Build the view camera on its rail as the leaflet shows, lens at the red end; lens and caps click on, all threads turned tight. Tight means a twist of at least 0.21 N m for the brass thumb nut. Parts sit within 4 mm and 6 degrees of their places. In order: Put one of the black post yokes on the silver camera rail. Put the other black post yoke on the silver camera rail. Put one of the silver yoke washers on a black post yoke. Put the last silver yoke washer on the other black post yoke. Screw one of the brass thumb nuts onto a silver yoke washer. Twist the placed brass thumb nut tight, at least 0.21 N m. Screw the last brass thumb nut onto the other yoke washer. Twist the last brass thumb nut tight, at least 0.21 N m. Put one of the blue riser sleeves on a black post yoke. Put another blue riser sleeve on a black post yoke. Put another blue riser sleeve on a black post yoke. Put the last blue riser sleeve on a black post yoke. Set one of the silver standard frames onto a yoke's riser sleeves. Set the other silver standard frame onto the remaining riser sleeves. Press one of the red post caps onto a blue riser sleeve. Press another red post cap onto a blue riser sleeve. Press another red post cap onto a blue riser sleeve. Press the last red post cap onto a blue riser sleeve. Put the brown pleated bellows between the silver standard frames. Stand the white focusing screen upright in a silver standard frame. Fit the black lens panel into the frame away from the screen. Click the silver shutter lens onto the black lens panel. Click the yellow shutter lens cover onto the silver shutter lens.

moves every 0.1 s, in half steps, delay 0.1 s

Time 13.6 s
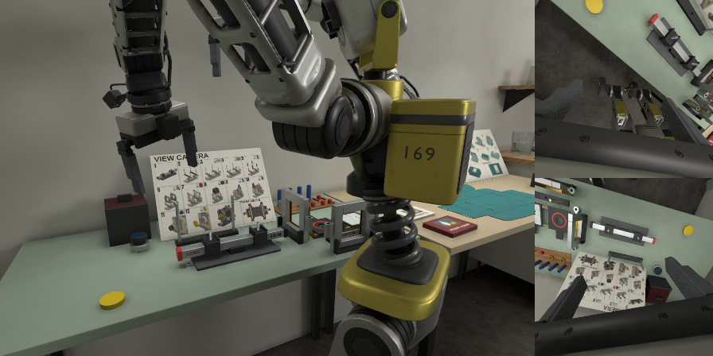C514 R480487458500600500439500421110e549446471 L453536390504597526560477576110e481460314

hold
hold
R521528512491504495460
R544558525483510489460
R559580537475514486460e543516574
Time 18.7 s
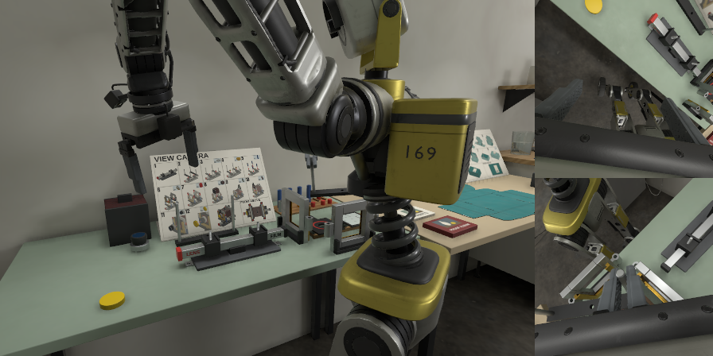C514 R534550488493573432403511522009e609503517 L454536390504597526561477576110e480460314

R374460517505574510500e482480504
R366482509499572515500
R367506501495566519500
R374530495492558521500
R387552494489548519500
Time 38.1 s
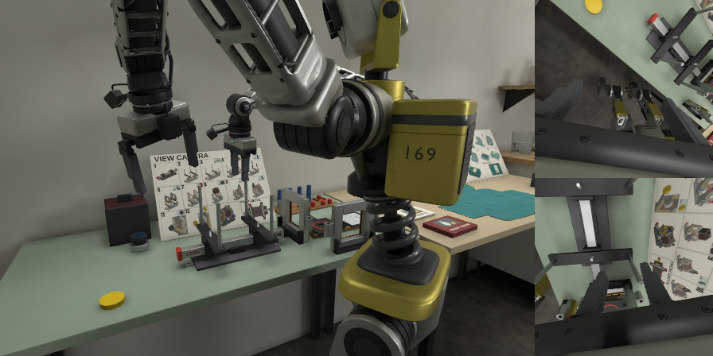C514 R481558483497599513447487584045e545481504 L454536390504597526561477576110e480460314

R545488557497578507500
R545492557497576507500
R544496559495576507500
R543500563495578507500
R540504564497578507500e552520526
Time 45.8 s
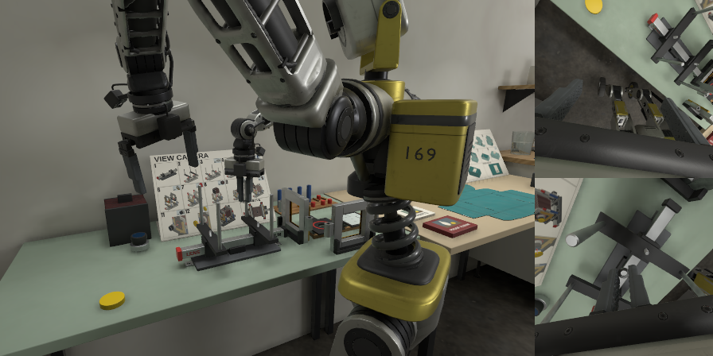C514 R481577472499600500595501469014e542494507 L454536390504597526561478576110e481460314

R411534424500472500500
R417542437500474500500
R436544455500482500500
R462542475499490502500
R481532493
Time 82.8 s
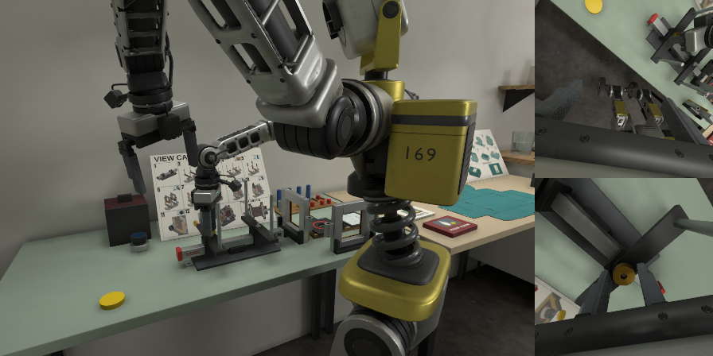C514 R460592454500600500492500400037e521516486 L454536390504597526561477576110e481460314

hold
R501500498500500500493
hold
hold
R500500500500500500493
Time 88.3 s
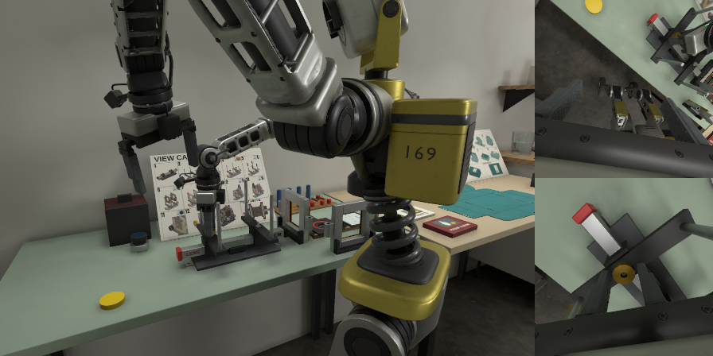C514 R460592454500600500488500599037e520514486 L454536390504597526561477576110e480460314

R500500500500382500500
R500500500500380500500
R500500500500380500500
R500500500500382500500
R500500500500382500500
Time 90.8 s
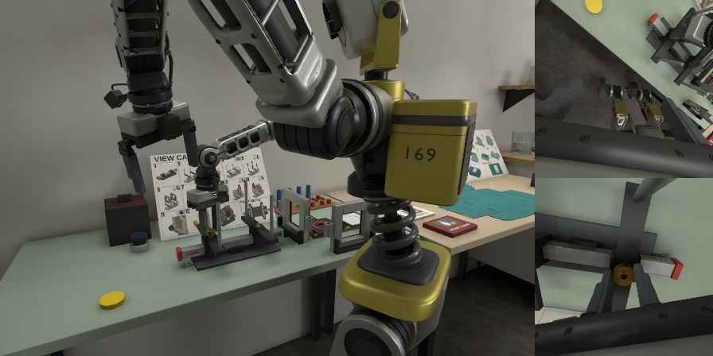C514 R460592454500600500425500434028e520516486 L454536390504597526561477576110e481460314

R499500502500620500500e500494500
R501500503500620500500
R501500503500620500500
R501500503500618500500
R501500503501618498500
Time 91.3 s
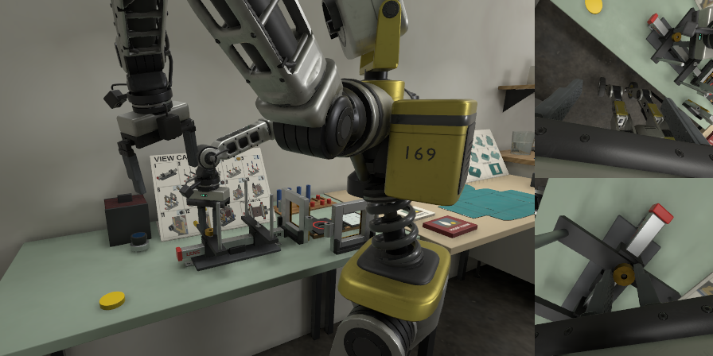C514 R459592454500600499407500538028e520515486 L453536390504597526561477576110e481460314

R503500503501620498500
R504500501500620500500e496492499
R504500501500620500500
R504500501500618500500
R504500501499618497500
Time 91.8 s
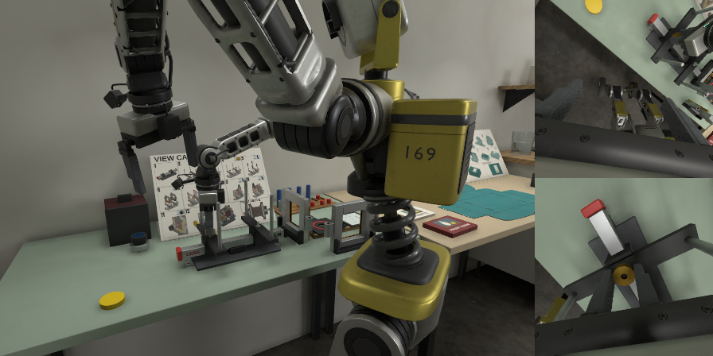C514 R459592454499600500493500600028e520514486 L453536390504597526561477576110e480460314

R504500500499620497500
R504500500501620498500
R503500499500618500500
R503500499500618500500e499488497
R503500499498620499500
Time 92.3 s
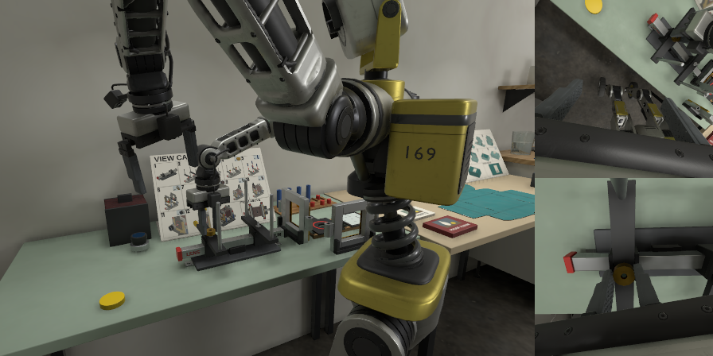C514 R459592454499600501586501551028e520513486 L454536390504597526561477576110e480460314

R503500499498620499500
R503500499498620499500
R501500498501618498500
R501500498501610498500
R501500498500570500500
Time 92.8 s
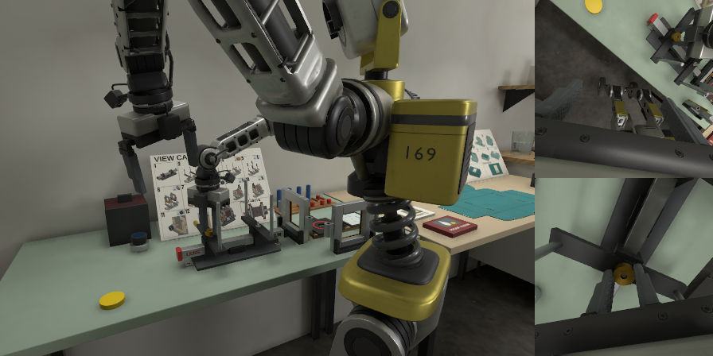C514 R460592454500600501584500446028e519511485 L454536390504597526561477576110e480460314

hold
R501500498498504499500
hold
R501500498500500500500
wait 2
R500500500500500500510
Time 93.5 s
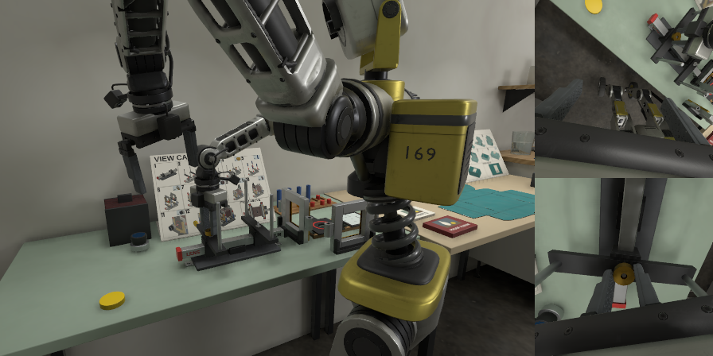C514 R460592454500600501571500430028e519511485 L454536391504597526561477576110e480460314

R500500500500500500509
R500500500500492500500
R500500500500452500500
R500498500500410500500
R500498500500390500500
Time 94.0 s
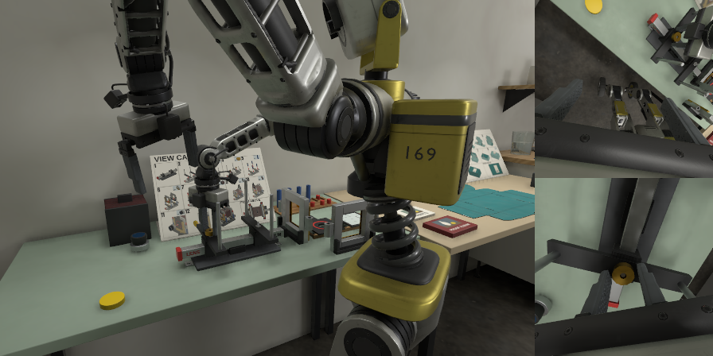C514 R460592454500600501586500449037e519511485 L454536390504597526561477576110e481460314

R499500502500386500500
R499500502500386500500
R500500500500386500500
R500500500500386500500
R500500500500386500500
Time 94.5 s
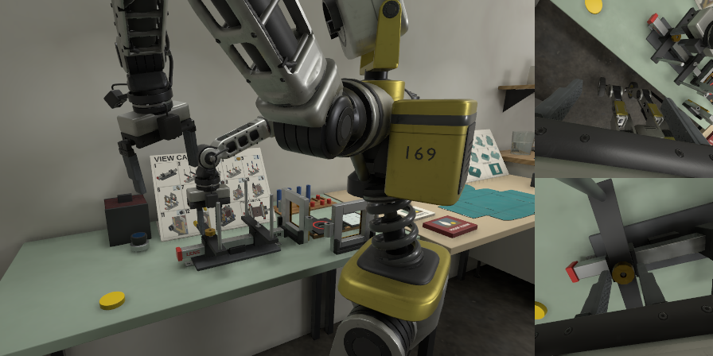C514 R460592454500600500586500550037e520512485 L454536390504597526561477576110e480460314

R500500500500386500500
R500500500500386500500
R500500500500386500500
R500500500500386500500
R500500500500386500500
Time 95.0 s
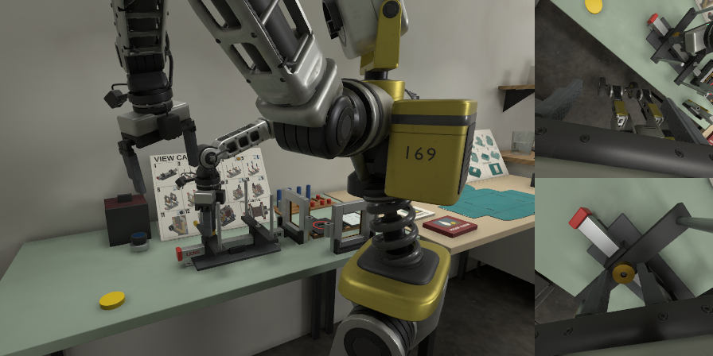C514 R460592454500600500498500600037e520514486 L454536390504597526561477576110e480460314

R500500500500386500500
R500500500498386499500e500500500
R500502500498386499500
R500500500500386500500
R500500500500386500500
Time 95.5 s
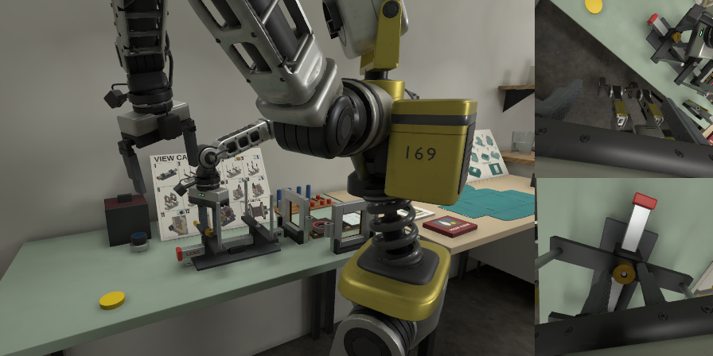C514 R460592454500600499412501547037e520515486 L454536390504597526561477576110e480460314

R500500500500386500500
R500500500500386500500
R500500500500386500500
R500500500500386500500
R500500500500386500500
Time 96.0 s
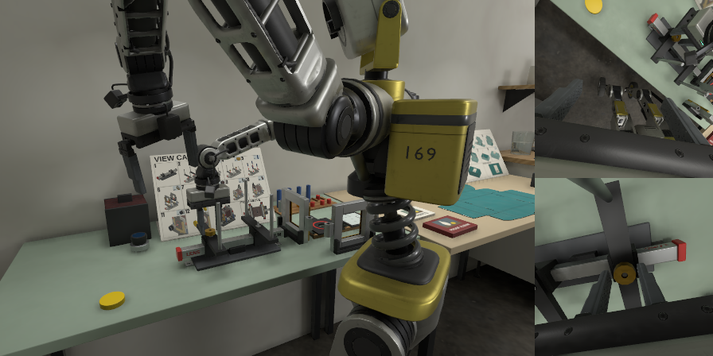C514 R460592454501600500416500446037e520516486 L454536390504597526561477576110e480460314

R500500500500394500500
R500500500500432500500
hold
R500500500500496500500
hold
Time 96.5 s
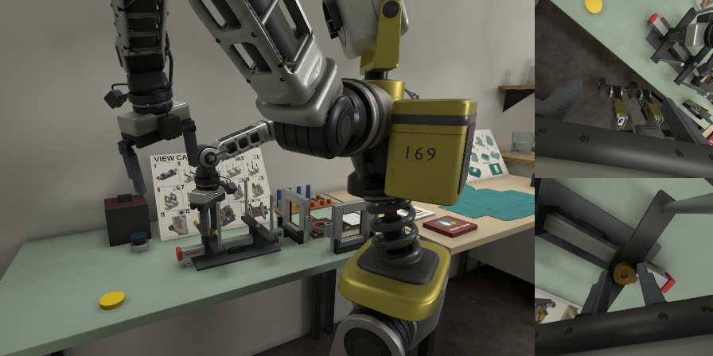C514 R460592454500600500464500407037e521516486 L454536390504597526561477576110e480460314

hold
R500500500500502500493
hold
R500500500500500500493
R500500500500500500493
hold
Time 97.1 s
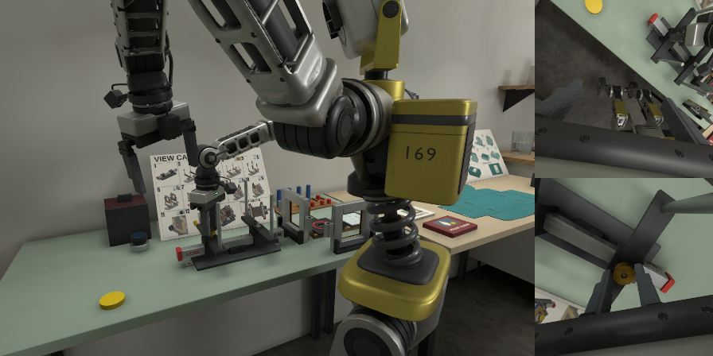C514 R460592454500600500463500407030e521516486 L454536390504597526561477576110e480460314

R500500500500500500493
R500500500500506500500
R500500500500544500500
R500500500500586500500
R500500500500604500500e500492500
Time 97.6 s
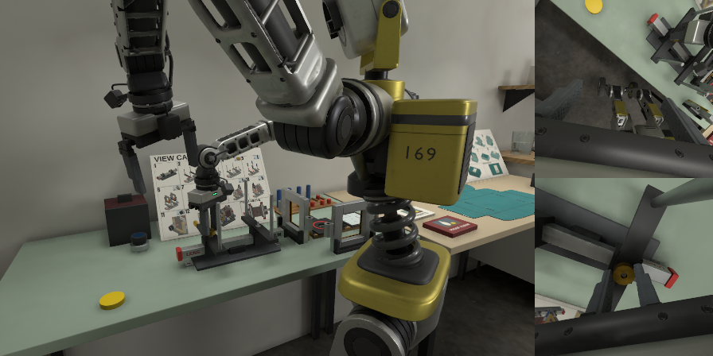C514 R460592454500600500443500418029e521516486 L454536390504597526561477576110e480460314

R500500500500608500500
R500500500500608500500
R502500501500608500500
R502500501500610500500
R502500501500610500500
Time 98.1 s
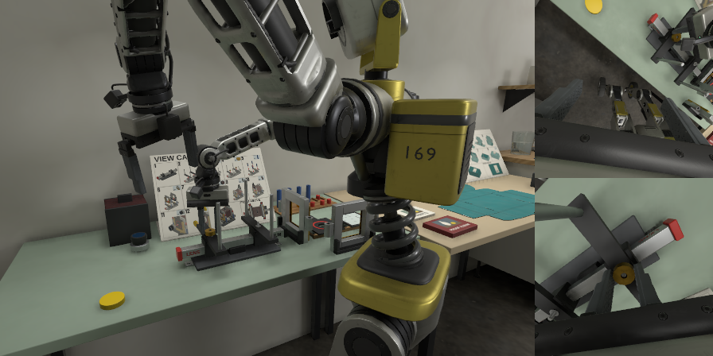C514 R459592454500600500400500503029e520515486 L453536390504597526561477576110e480460314

R502500501500608500500
R502500501500608500500
R502500501500608500500
R502500501500608500500e500488500
R502500501500608500500
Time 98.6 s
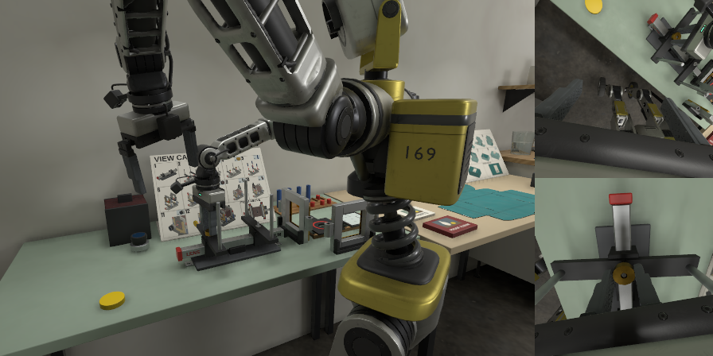C514 R459592454499600500450500587029e520515486 L454536390504597526561477576110e480460314

R502500501500610500500
R502500501500610500500
R502500501501608498500
R502500501499608497500
R503500499498608499500
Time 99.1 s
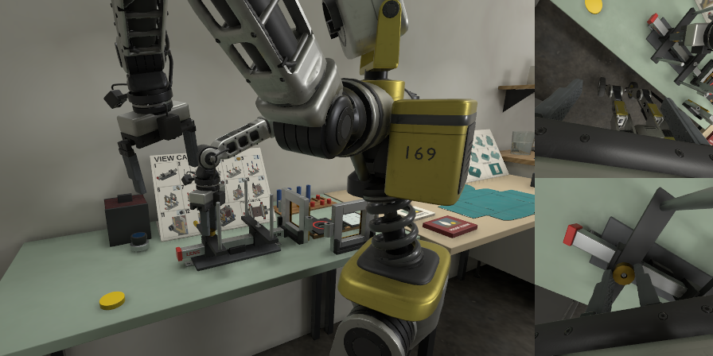C514 R459592454499600500547500588029e520513486 L454536390504597526561477576110e480460314

R503500499500608500500
R503500499500608500500
R502500501500610500500
R501500503500602500500
R501500503500564500492
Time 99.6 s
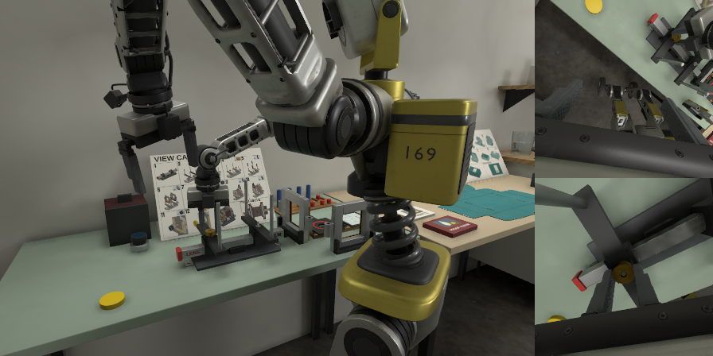C514 R460592454500600500600500508027e520512485 L453536390504597526561477576110e480460314

R501500503500524500500
hold
hold
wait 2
R501500503501502498515
hold
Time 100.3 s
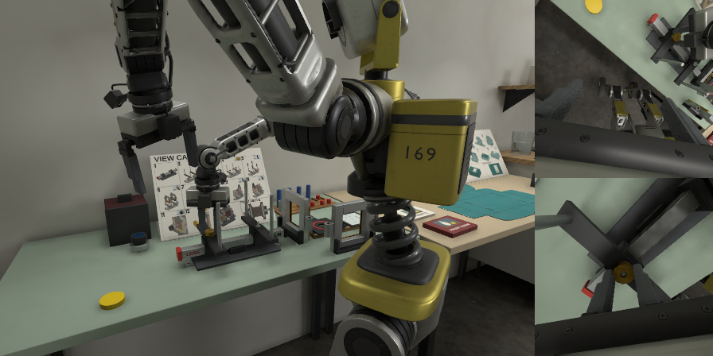C514 R459592454499600500599501490027e520512485 L454536390504597526561477576110e480460314

R501500503500502500500
hold
R500486500
R502462501
R515446510500498500500
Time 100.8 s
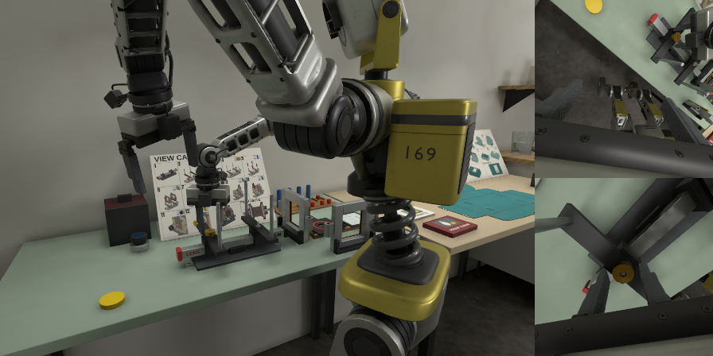C514 R460590454500600500599500489042e520511486 L454536390504597526561477576110e480460314

R539446527501492498500
R563450547499488497500
R583454563499484497500e572450576
R593462576499480497500
R595468583499478497500
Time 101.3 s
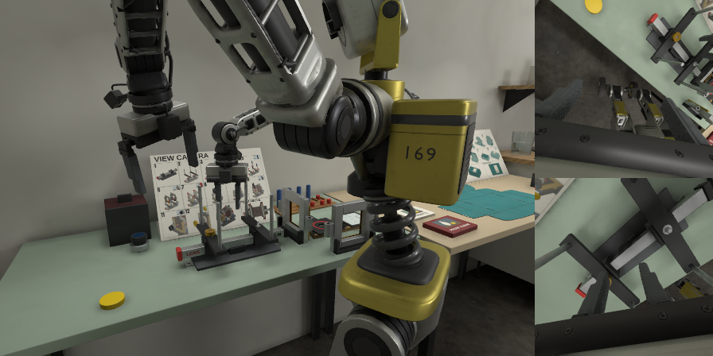C514 R475576465500600500600500499042e531500499 L454536390504597526561477576110e480460314

R592476590499478497500
R588480595501478498500
R584486600501478498500
R581490603499476497500
R578496606499476497500
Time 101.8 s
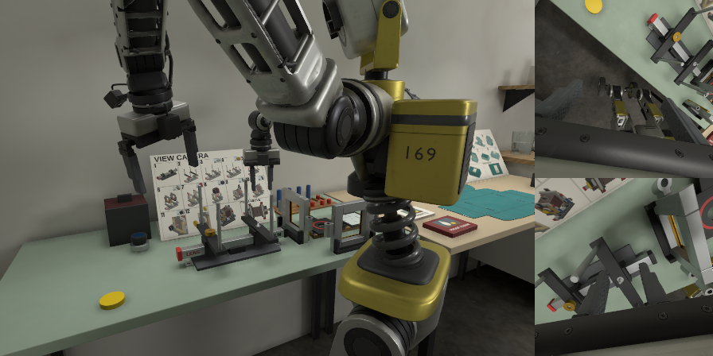C514 R499571490501600500598499519042e559495516 L454536390504597526561477576110e480460314

R572502608501478498500e598504518
R567508611501478498500
R563514611500478500500
R560524612500478500500
R558530614502478501500
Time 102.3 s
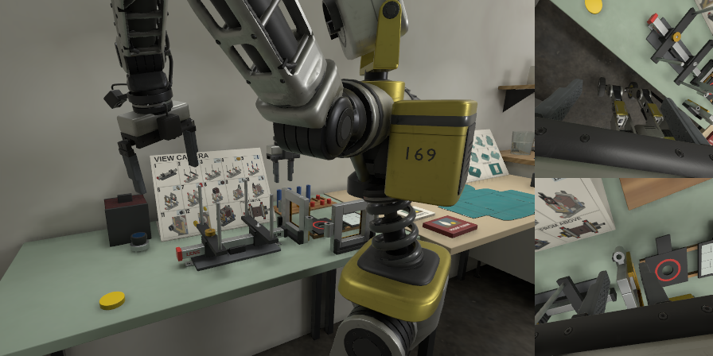C514 R517572520501600499592499539042e585498521 L454536390504597526561477576110e481461314

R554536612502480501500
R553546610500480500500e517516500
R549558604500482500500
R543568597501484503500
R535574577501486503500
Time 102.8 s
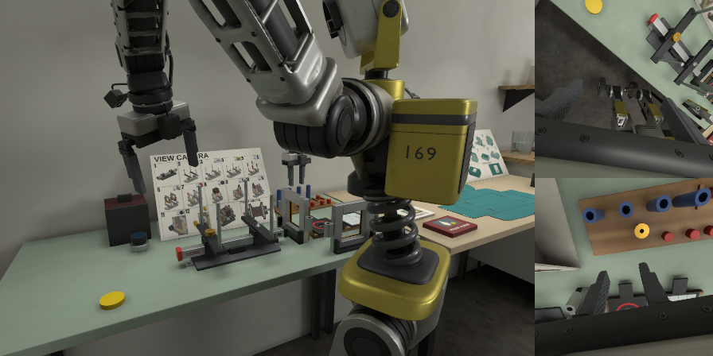C514 R532585549501600499584500555042e593504521 L454536390504597526561477576110e480460314

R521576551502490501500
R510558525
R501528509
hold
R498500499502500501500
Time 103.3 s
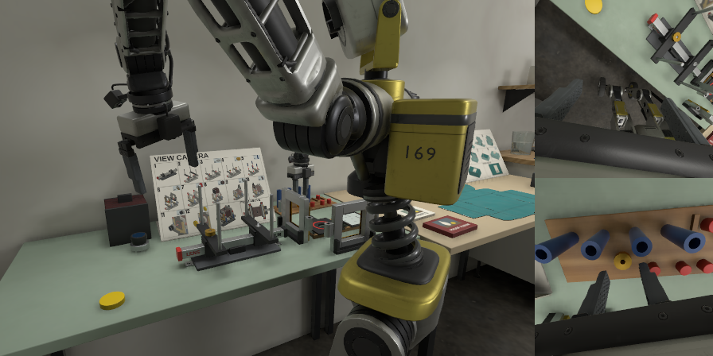C514 R536599559500600500580500560042e588511521 L454536390504597526561477576110e480460314

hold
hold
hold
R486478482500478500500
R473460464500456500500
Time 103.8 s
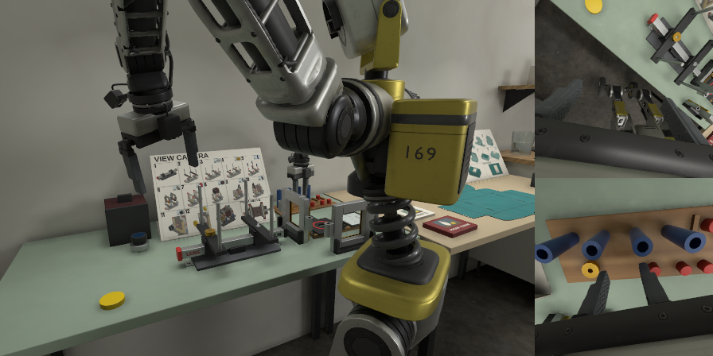C514 R536599559500600500579500561042e589511521 L454536390504597526561477576110e480460314

R470466461501442498500
R471484468499434497500
R470502478498430499500
R471514487499434502500e473502503
R477528493499452502500
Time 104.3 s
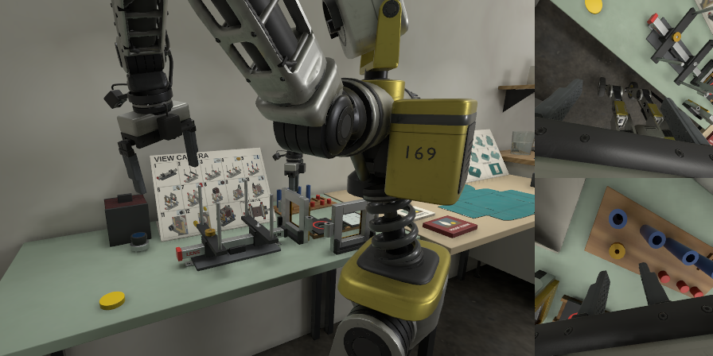C514 R528594550501600500532500595042e588509521 L454536390504597526561477576110e480460314

R484534498499474502500
R494526500500490500500
hold
R500500500500500500500
R500498500
hold
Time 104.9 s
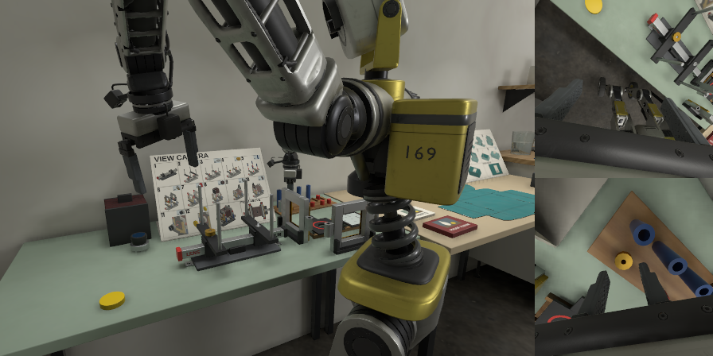C514 R525599550500600500515500599042e583511521 L454536390504597526561477576110e480460314

R500504500
R500528500
R498550499
R498552499
R498538499
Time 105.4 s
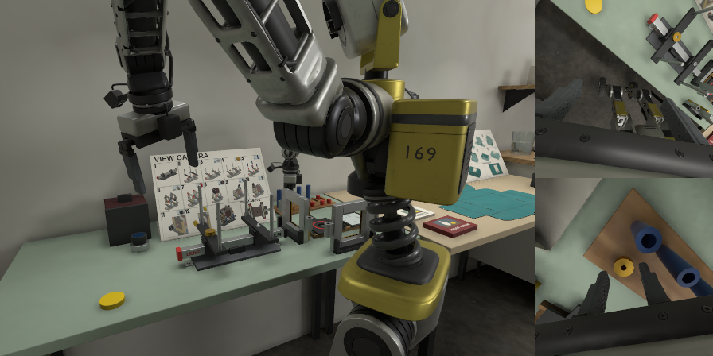C514 R525606550500600500515500599042e581514521 L454536390504597526561477576110e480460314

R500520500
hold
hold
hold
R502500501500500500460
R502500501500500500460
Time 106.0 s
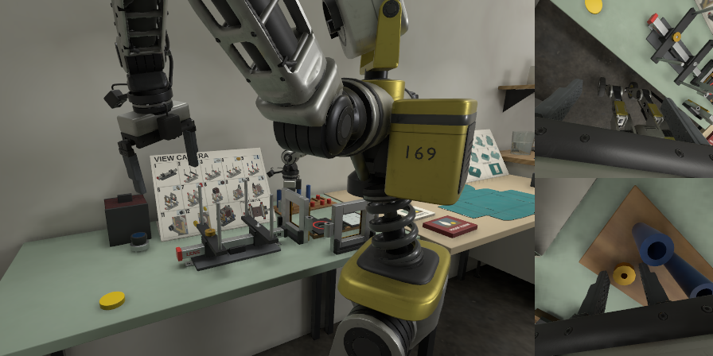C514 R525610550500600500515500599042e579517521 L454536390504597526561477576110e480460314

R500500500500500500470
hold
R500486500
R502460501499498502500
R507434494500482506500
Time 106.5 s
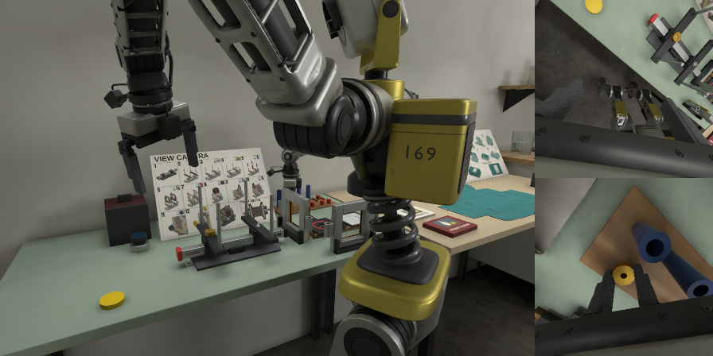C514 R525608550500600500515500599027e579516521 L454536390504597526561477576110e480460314

R515414484500458513500
R514408469499440515500
R506414451501432515500
R494422436504428512500
R484430423505426508500e535478492
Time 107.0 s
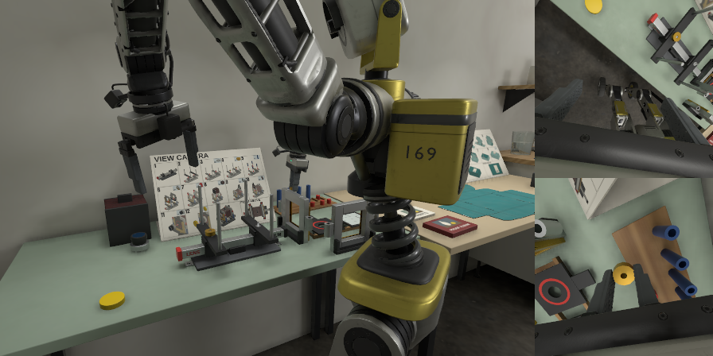C514 R527585542488599498468498595027e596508520 L454536390504597526561477576110e480460314

R472438415508426507500e512476496
R464448408509426505500
R458458401508426501500
R454468400510426497500
R451480398510426497500
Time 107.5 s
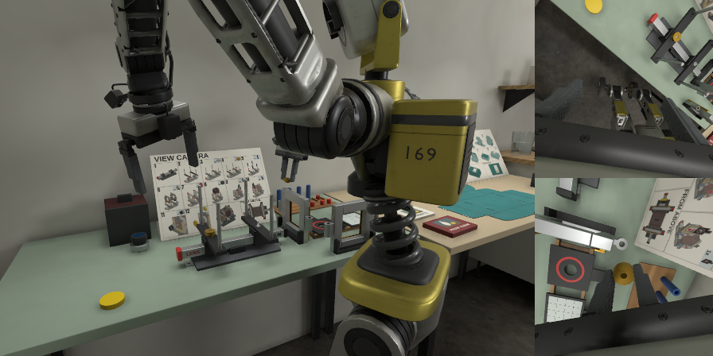C514 R518571517486599497415490552027e598503520 L454536390504597526561477576110e480460314

R449490397510426497500
R448500399508428495500e404484500
R447510401508428495500e396484493
R447524401507428492500e390494486
R449536404505428491500e385508476
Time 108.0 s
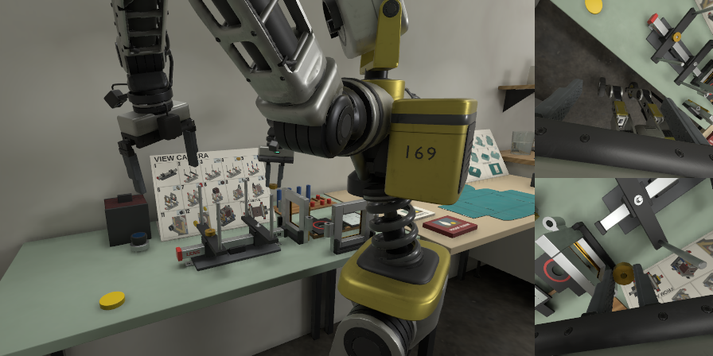C514 R504571490492600499401492485027e575498520 L454536390504597526561478576110e480460314

R451548413505432493500e389516467
R460562425503440493500
R471560446502456494500
R485554473501478498500
R495536492500492500500
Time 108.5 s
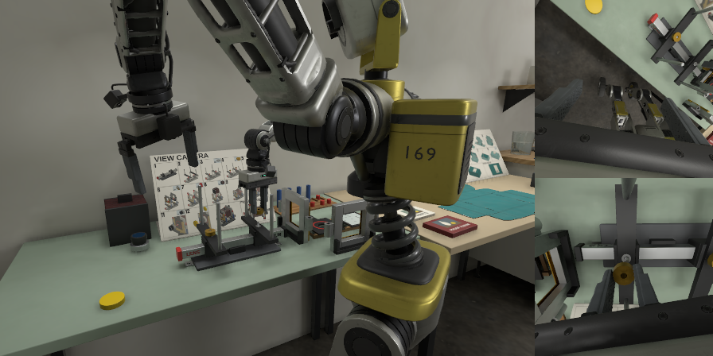C514 R494585471500600500423500437027e548504512 L453536390504597526561477576110e480460314

R499516497
hold
hold
hold
R500506500
R500512500
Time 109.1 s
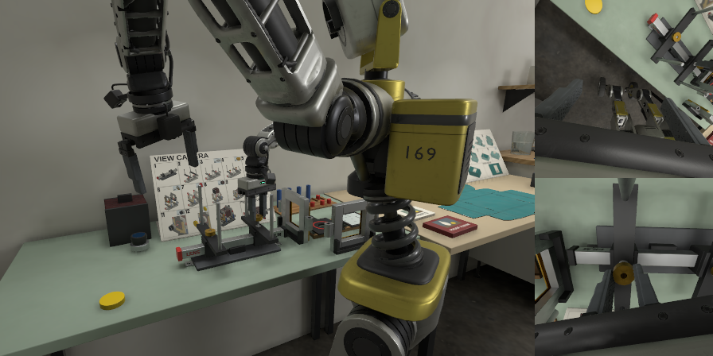C514 R493588470500600500424500436027e546506511 L454536390504597526561477576110e480460314

R500516500
R502514501
R502510501
hold
hold
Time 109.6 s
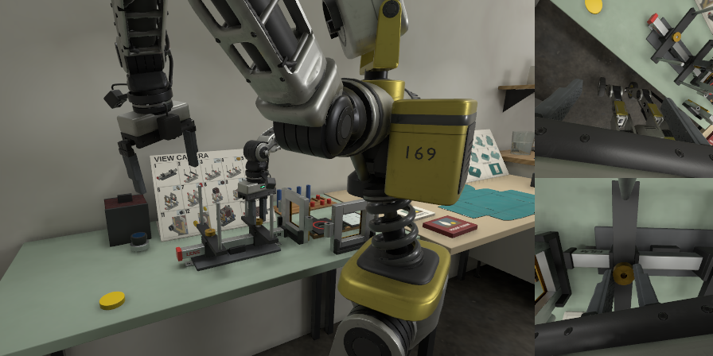C514 R493592470500600500424500436027e546508511 L454536390504597526561477576110e480460314

R500502500500548500500
R502502501500598500500
R502502501500618500500
R502502501500620500500e500502500
R502502501500620500500
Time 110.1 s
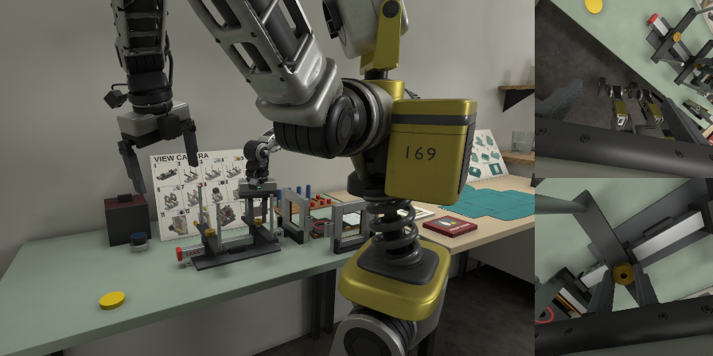C514 R493592470500600500400500498027e546510511 L454536390504597526561477576110e480460314

R502502501500620500500
R502502501500620500500
R502502501500618500500
R502502501500618500500e502506501
R503502499500620500500
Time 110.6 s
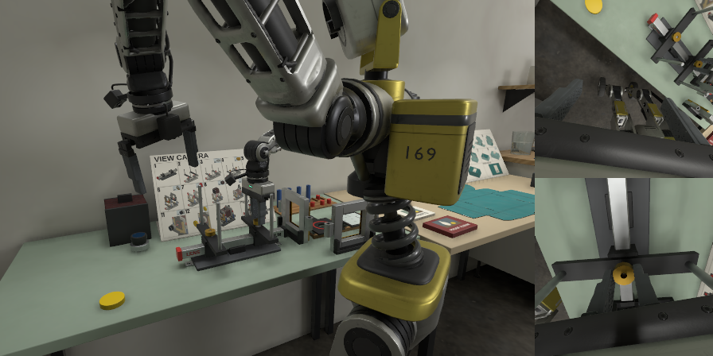C514 R493592470500600500454500589027e547511512 L454536390504597526561477576110e480460314

R503502499500620500500
R503502499500618500500
R503502499500618500500e502506501
R503502499500620500500
R503502499500620500500
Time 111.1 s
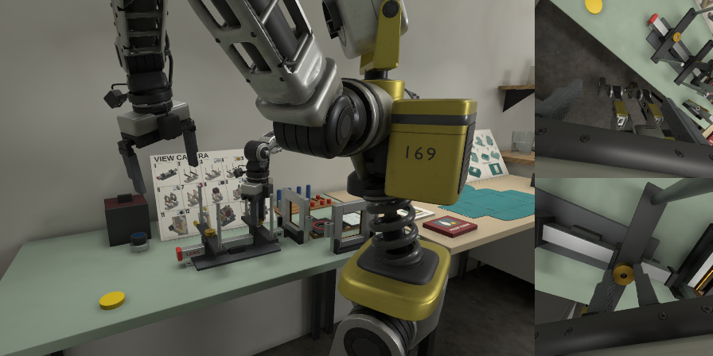C514 R493592470500600500559500581027e548513512 L453536390504597526561477576110e480460314

R501502498498618499500
R501502498498618499500e502506501
R501502498500620500500
R501502498500620500500
R501502498498610499500
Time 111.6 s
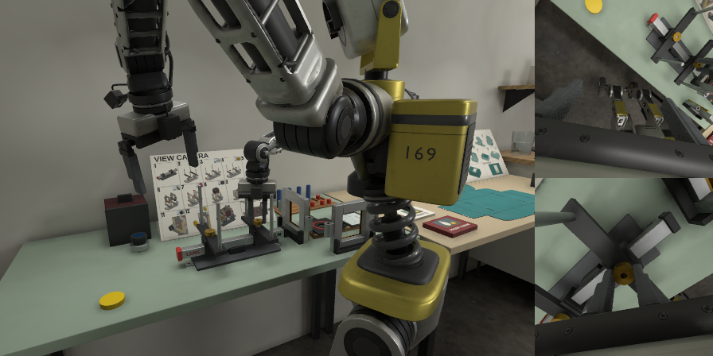C514 R493592470500600501599500483027e548515512 L454536390504597526561477576110e480460314

R501502498498570499500
hold
R501502498500504500500
hold
hold
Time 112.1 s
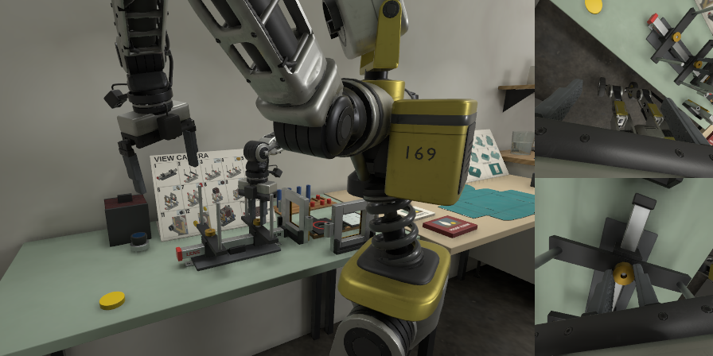C514 R493592470500600501583500444027e548518512 L454536390504597526561477576110e480460314

R501502498500498500510
hold
R500500500499490502500
R500498500500452500500
R499498502500410500500e499486502
